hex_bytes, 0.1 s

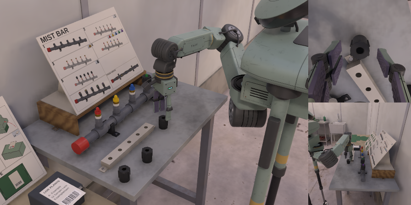R 36 728 1108, 0 100 0, 48 0 -88, 56. Base. Camera 798, 0 53 85, 100 0 0

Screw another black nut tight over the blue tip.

7FF8088627FF80380D878800800800
